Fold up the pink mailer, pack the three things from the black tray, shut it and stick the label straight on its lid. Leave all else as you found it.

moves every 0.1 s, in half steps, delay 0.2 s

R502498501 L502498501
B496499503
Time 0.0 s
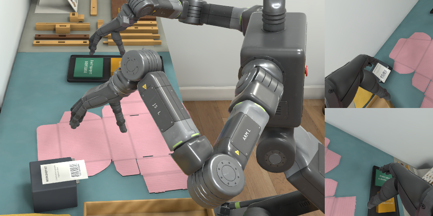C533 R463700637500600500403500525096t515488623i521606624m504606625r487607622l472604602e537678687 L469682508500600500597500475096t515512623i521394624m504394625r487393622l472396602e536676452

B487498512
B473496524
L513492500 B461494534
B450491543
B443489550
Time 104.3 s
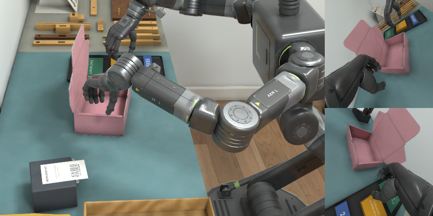C533 R475706650498600505421502439050t515515624i521581626m504580625r487580621l473585610e540683722 L468697553486598511555517418040t514481624i521426625m504425625r487425621l473423609e553670492

R497510552505538504500t500499500i500501500m500501500r500501500 L508484475506472502500e529488476
R499512552506538502500t500494500i500506500m500505500r500506500l500502499 L508484475508472503500e529486478
R499512552506538502500t500498500i500501500m500501500r500501500l500503499 L508482475508472503500
R497512552505540504500t500493500i500506500m500506500r500506500l500504499 L508484475508472503500
R497512552505538504500t500490500i500510500m500510500r500510500l500506498 L508484477508472503500
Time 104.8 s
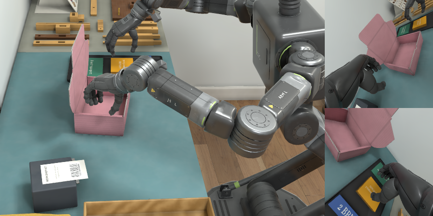C533 R474710666498599510404501474062t515509624i521587626m504585625r487586621l473590609e546682727 L469693546480597513576524439040t515481624i521426625m504425625r487425621l473423609e561667486

R498508537504526501500t500485500i500515500m500515500r500515500l499510496 L506488483506480502500
R500502517502512501500t500485500m500515500l500509496
Ri500506499r500508500l499507496
hold
Rr500503500
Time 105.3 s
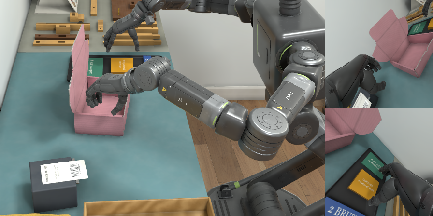C533 R473711672499599512401500490096t515490624i521602625m504604626r487602622l472601604e548683728 L470691543478596514582526449040t515481624i521426625m504425625r487425621l473423609e565667483

hold
hold
L503498497
hold
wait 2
R503546499500504500500
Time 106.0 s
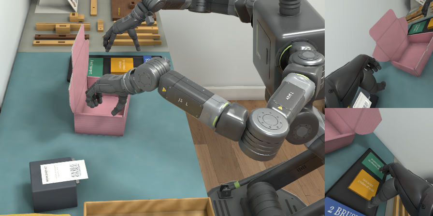C533 R473711672499599512401500489096t515489623i521604625m504605625r487605622l472600605e548683728 L470691542478596514582526449040t515481624i521426625m504425625r487425621l473423609e565667483

R503588497500506500500
R503592497
R501558498
R503530499
hold
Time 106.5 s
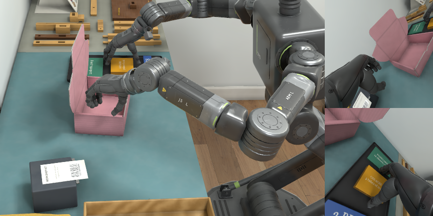C533 R473728672499599512400500492096t515489623i521604625m504605625r487605622l472600605e550689728 L470692542478597514582526449040t515481624i521426625m504425625r487425621l473423609e565667483

hold
Rt500506501i500498501m500498500r500497500l500496502
Rt500511501i500492501m500492500r500492500l500494503
Rt500513501i500489501m500488500r500488500
R502498501t500504500i500495500m500488500r500489500l500496502
Ri500502500m500501500r500497500l500501500
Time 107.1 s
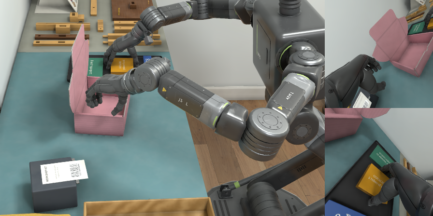C533 R473729672499599512400500492086t515498625i521598626m504599625r487599622l473595607e550689728 L470691542478596514582526449040t515481624i521426625m504425625r487425621l473423609e565667483

Rt500508501i500501500
Rt500515502i500497501m501502500
Ri500495501m501498500r501498500
Rt500512501i500493501m500496500l500501500
hold
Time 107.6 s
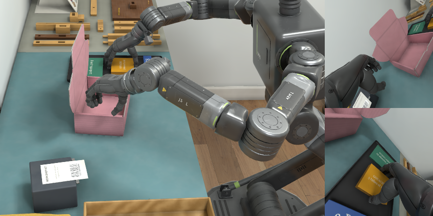C533 R474729672499599512400500492081t516501625i521597626m504597625r487596621l473594607e550689728 L470691542478596514582526449040t515481624i521426625m504425625r487425621l473423609e565667483

R502496501
R502484501
R501468498
R500440494500502500500e482480496
R501416485e474472491
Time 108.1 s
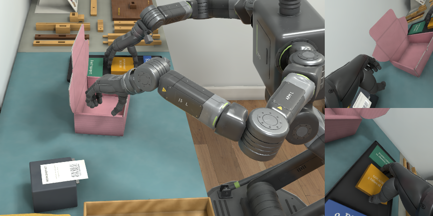C533 R473726672499599512400500492081t516501625i521597626m504597625r488596621l473595607e550688728 L470691542478596514582526449040t515481624i521426625m504425625r487425621l473423609e565667483

R500406468500504500500e459476477
R499412449500506500500e444482460
R497440423500508500500e432492439
R493466404502508501500
R495488392500506500500
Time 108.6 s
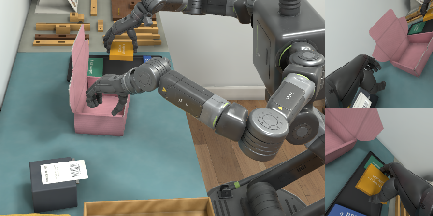C533 R473706658500599512400500497081t516501625i521597626m504597625r488596621l473595607e538683720 L470691542478596514582526449040t515481624i521426625m504425625r487425621l473423609e565667483

R495494392500506500500
R493498390500506500500
R491498391499506502500
R491502391499504502500e458494405
R490504395
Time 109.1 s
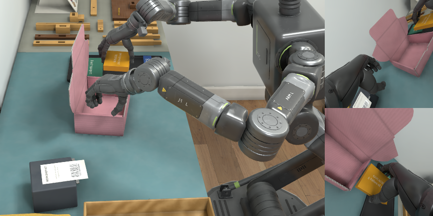C533 R471705632501599512400500502081t516501625i521597626m504597625r488596621l473595607e522685695 L470692542478596514582526449040t515481624i521426625m504425625r487425621l473423609e565667483

R488506394
R487510396e479490402
R486510394e481472407
R487508402e488470413
R493504440
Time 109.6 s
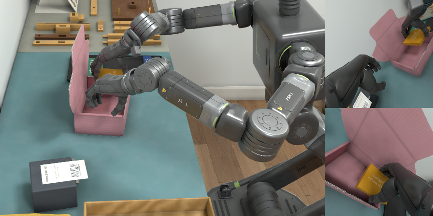C533 R467708603501599513400500503081t516501625i521597626m504597625r488596621l473595607e515681669 L470692542478596514582526449040t515481624i521426625m504425625r487425621l473423609e565667483

hold
Rr500496501
hold
hold
R502496501500502500500r500498500
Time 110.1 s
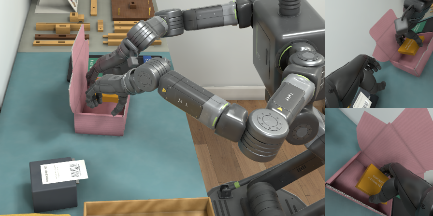C533 R466709595500599512400500503081t516501625i521597626m504597625r487596622l473595607e515679663 L470691542478596514582526449040t515481624i521426625m504425625r487425621l473423609e565667483

R497514501
R489542502
R486570504
R492580504
R501570503
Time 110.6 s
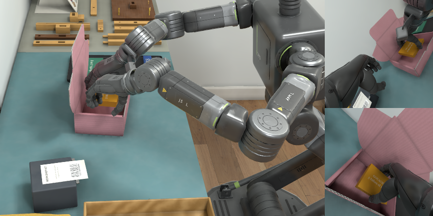C533 R464717595501599513400500504081t516501625i521597626m504597625r487596622l473595607e516683662 L470692542478596514582526449040t515481624i521426625m504425625r487425621l473423609e565667483

R503548503
R501524503t499506500i500497500m500499500r500498500
Rt501500500i500499500m500499500r500500501
Rt500499500i500501500m500501500r500501500l500501500
Rt500499500i500502500m500502500r500502500l500502499
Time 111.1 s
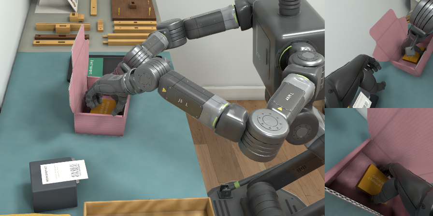C533 R464729596501599513400500504082t516499625i521597626m504597625r487596622l473595607e518690663 L470691542478596514582526449040t515481624i521426625m504425625r487425621l473423609e565667483

Rt500499501i500502501m500503500r500503500l500502499
Rt500498500i500503500m500503500r500503500l500503499
Rt500496500i500502500m500504500r500505500l499506497
Rt499495499l499506497
Rt499496499i500501500
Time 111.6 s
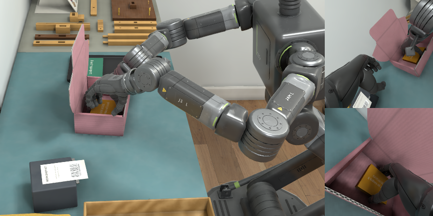C533 R464729596501599512400500504090t516496625i521601626m504601625r487601622l473598606e518689663 L470692542478596514582526449040t515481624i521426625m504425625r487425621l473423609e565667483

hold
R504480501i500501500e494484500
R504446501t500499500
R504416508t500499500l500501500
R506402515498500499500
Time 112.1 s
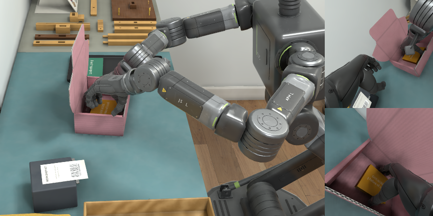C533 R464724595500599512400500504095t515492624i521602625m504602625r487603622l472601604e517686663 L470692542478596514582526449040t515481624i521426625m504425625r487425621l473423609e565667483

R512414540496500501500t500498500i500502500m500502500r501502500l500501499
R519448574491500501500
R522474601487500502500t500498499i500502499m500503500r500502500l499503498e514506608
R524484614487500502500l499504498
R521486611489498501500t500498500i500503499r500502500
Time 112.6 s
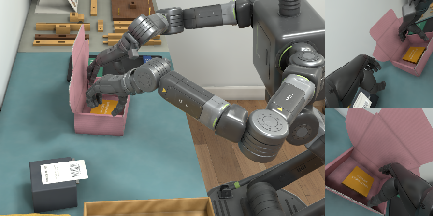C533 R467707609499600506400499504096t515490623i521602625m504605625r488605622l473600605e516682678 L470692542478596514582526449040t515481624i521426625m504425625r487425621l473423609e565667483

R517490611492496499500
R511492610494494500500
R506496612498494499500
R500498610500492500500e556490589
R498498611500492500500
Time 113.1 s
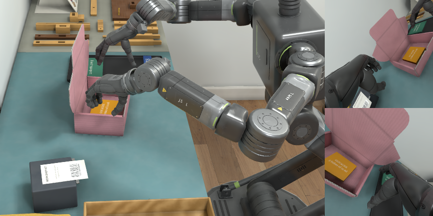C533 R470705641499600499400499500096t515488623i521605625m504606625r488607622l472604602e528684706 L470691542478596514582526449040t515481624i521426625m504425625r487425621l473423609e565667483

R487500606500492500500
R464506593500492500500
R437512572501492498500 L502498501
R414518549500494500500
R401520529500496500500
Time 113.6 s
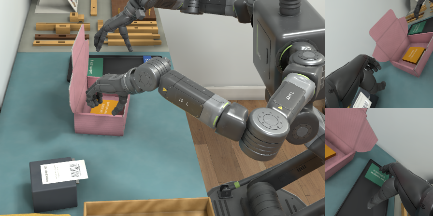C533 R462707664499600499400499493096t515488623i521605625m504606625r488607622l472604602e539682721 L470691543478596514582526449040t515481624i521426625m504425625r487425621l473423609e565667483

R397522524500496500500
R421516515501496503500
R462506506
hold
hold
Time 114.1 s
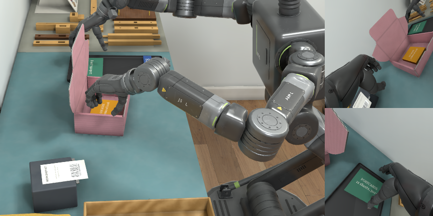C533 R441712669499600499401499489096t515488623i521605625m504606625r488607622l472604602e531682712 L470692542478597514582526449040t515481624i521426625m504425625r487425621l473423609e565667483

hold
hold
hold
R501500498
hold
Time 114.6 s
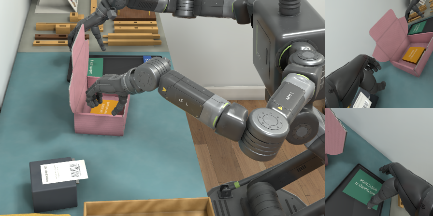C533 R441712669499600500401499489096t515488623i521605625m504606625r488607622l472604602e531683712 L470691542478596514582526449040t515481624i521426625m504425625r487425621l473423609e566667483

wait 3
Ri501501500m501501500r500491501l500499501
Rr500464497l502480507
Ri502501500m502500500r501438471l506449498
Rm502500500r502449451l507439471
Rr501475452l504461453
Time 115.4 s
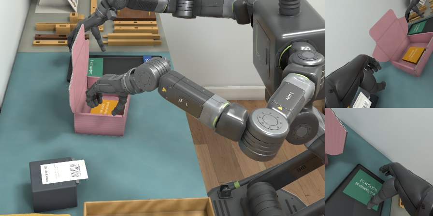C533 R441712669499600500401499489096t515488623i522605624m505606626r488580621l473590608e531683712 L470691542478596514582526449040t515481624i521426625m504425625r487425621l473423609e566667483

Rl501489464
Rl500500485
Rl501500498
Rr500500498l501500498
hold
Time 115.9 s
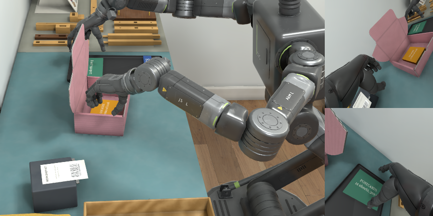C533 R441712669499600500401499489096t515488623i523605625m506606626r490540566l479539562e531683712 L470691542478596514582526449040t515481624i521426625m504425625r487425621l473423609e566667483

hold
Rl500500498
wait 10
R504534501500502500500e505510504
R506570500500504500500e509524503
R506580502500506500500
R504564501
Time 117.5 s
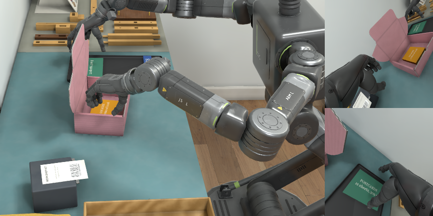C533 R441717669499600500401499490096t515488623i523605625m506606626r490540566l479539560e532685712 L470692542478596514582526449040t515481624i521426625m504425625r487425621l473423609e565667483

R504552501
R504540499
R503522499
hold
R502512501499500496500t500507502i500499500m500494500
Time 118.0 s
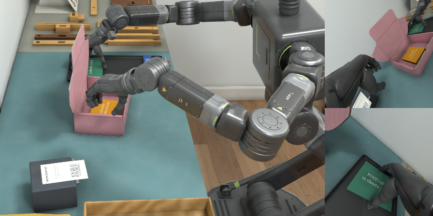C533 R441731669497600500400497492096t515486622i523606624m506606625r490540566l479539560e534690712 L471691542477596514582526449040t515481624i521426625m504425625r487425621l473423609e565667483

hold
R504512501m500494501
Rt500514503i500497501m500496501
Rt500522505i500493502m500492502r500500497l501500498
Rt501528505i500490503m500488502
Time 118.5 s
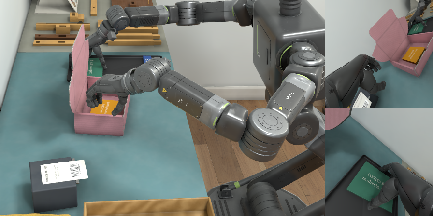C533 R441731669497600499400497492096t515487622i523604625m506606624r490540565l479539559e534690712 L470692542478596514582526449040t515481624i521426625m504425625r487425621l473423609e565667483

Rr500500497l501501497
Rt501526504r500500497
R504510501l501500497
R504502501t501525504r500500497l500500498
R504488501
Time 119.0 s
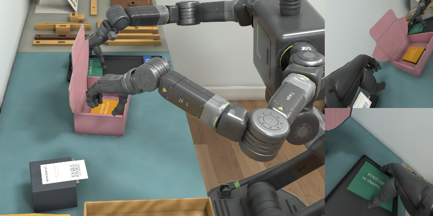C533 R441730669498600499400498492096t515489623i524605625m506605625r490540561l479539555e534690712 L470691542478596514582526449040t515481624i521426625m504425625r487425621l473423609e565667483

R504466501i499488503r500501497l500501498
R518442496
R546430490500502500500
R571432484r500501499l500501498
R584436482500502500500e525476538
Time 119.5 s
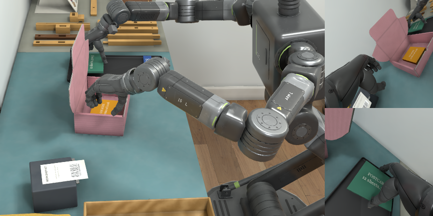C533 R445721668499600499400499493096t515489623i523605625m506604625r490541558l478540553e535687715 L470691542478596514582526449040t515481624i521426625m504425625r487425621l473423609e566667483

R586442477500504500500e522476533
R584446470r500501499l500501499
R570454450499504497500
R548470423499506497500
R523484402501506498500
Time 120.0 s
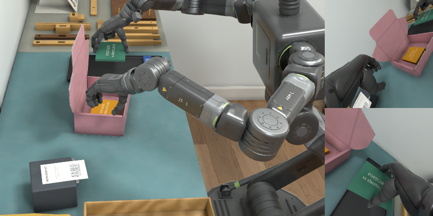C533 R467707661498600499400498496096t515489623i523605625m506604625r490542556l478542551e539682721 L470691543478596514582526449040t515481624i521426625m504425625r487425621l473423609e565667483

R509494393501506498500
R505498394500506500500
R504498396500506500500e448500417
R502500397500504500500e452496412
R496502395e458498407
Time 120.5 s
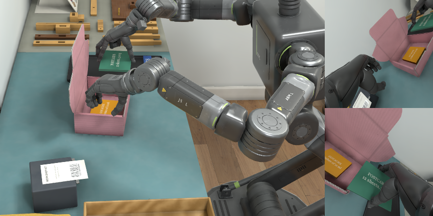C533 R470705631499600500400499502096t515489623i523605625m506604625r490542556l478542551e525684702 L470691542478596514582526449040t515481624i521426625m504425625r487425621l473423609e565667483

R491506396500502500500e465500405
R489508397e472498404
R486510400e479498406
R486510398e484496406
R491508423e489496427
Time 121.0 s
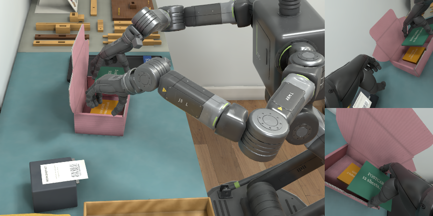C533 R467708606500600500400500504096t515489623i523605625m506604625r490542556l478542551e517683677 L470691542478596514582526449040t515481624i521426625m504425625r487425621l473423609e566666483

R496502463
R499498496
hold
R502498505497500501500
hold
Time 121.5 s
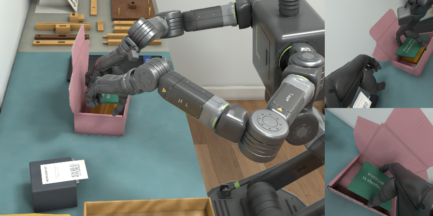C533 R466709595499600500400499504096t515489623i523605625m506604625r490542556l478542551e516682667 L470691542478596514582526449040t515481624i521426625m504425625r487425621l473423609e565667483

R502498501
hold
hold
R502496505
hold
hold
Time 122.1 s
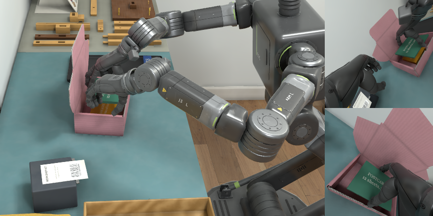C533 R466709595499600499400499504096t515489623i523605625m506604625r490542556l478542551e516683668 L470691542478596514582526449040t515481624i521426625m504425625r487425621l473423609e565667483

hold
R492524504
R484550503
R488566504t500523504i500487503r499501500
R495564502
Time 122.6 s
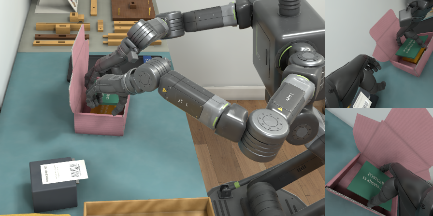C533 R464716596499600499400499504096t515489623i523605625m506604625r490542556l478542551e516685668 L470691542478596514582526449040t515481624i521426625m504425625r487425621l473423609e565667483

R501550503
R504530501t500518504i500491503m500492501
R501512503t500506502i500497501m500497501
R501498503t500499500i500501500m500501500
R503466503m500501500e492478497
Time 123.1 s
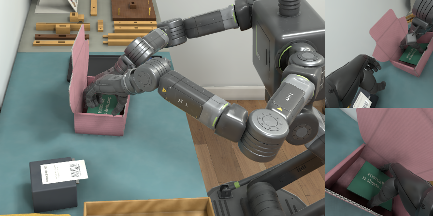C533 R463726595499600499400499504096t515488623i524605625m506604625r489543556l478542551e518691668 L470691542478596514582526449040t515481624i521426625m504425625r487425621l473423609e565667483

R505432504t500505502i500496501m500499500r501497510l501497509e488462498
R508414520503500499500t500512503i500493502m500494500r501498508l501497507e489456509
R515420541506500500500t500514503i500493502m500493501r500500503l501499503
R520442570509500499500t500502500i500496500m500497500r500500503l500500503
R523470594511500498500t500502499i500493499m500494500
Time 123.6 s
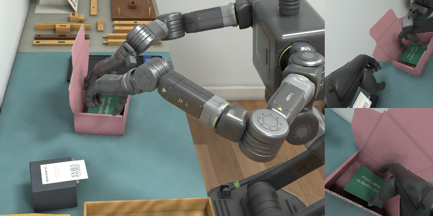C533 R465710600499600501400499504087t515498626i524599626m506600626r490541563l479539557e516683671 L470691542478596514582526449040t515481624i521426625m504425625r487425621l473423609e565667483

R525486606511500498500t500506499i500492499m500490500
R530490603511500498500t500509499i500491499m500489499e518492582
R537494602510498497500t500510500i500489500m500489500
R542500599507494498500t500510500i500489500m500488500
R549506597504492499500t500504500i500495500m500495500
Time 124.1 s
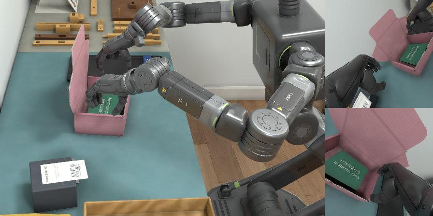C533 R472706626500599511400500503064t515507625i524585625m506587625r490540566l478539560e520681692 L470692542478596514582526449040t515481624i521426625m504425625r487425621l473423609e565667483

R555508597503492499500t500502500i500497500m500495500
R556510595501492498500t500503500
R555512593498492499500t500499500i500499500m500499500
R555512593500492500500t500505499i500497499m500498499r500500499l501500499e588484596
R557510593501492498500t500502500i500499500m500499500r499500500
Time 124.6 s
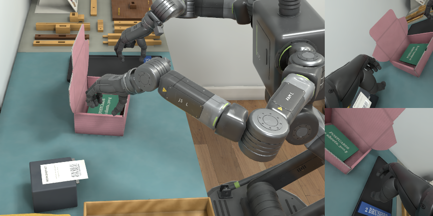C533 R487709654499599512400500495050t515513625i524578625m506579625r490540566l478539560e537683718 L470691542478596514582526449040t515481624i521426625m504425625r487425621l473423609e565667483

R557510593501492498500t500505500i500498500m500497500r500500499
R552510588500492500500t500500501i500501500m500501500r500500501
R534504554t500499500i500501500m500501500r500500501
R512500519
hold
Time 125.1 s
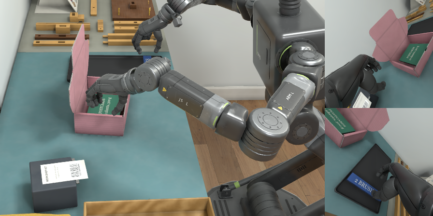C533 R498711674498599512401499489046t515516625i524577625m506578625r490540566l479539559e562675739 L470691543478596514582526449040t515481624i521426625m504425625r487425621l473423609e565667483

hold
hold
hold
R504530499500502500500
R504562499500504500500
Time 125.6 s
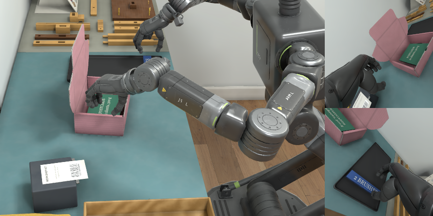C533 R498712674498599512401500489048t515515624i524578625m506578625r490540567l479539559e562675739 L470691543478596514582526449040t515481624i521426625m504425625r487425621l473423609e565667483

R503570499500504500500
R503558499500504500500
R503548499
R503536499
R503520499
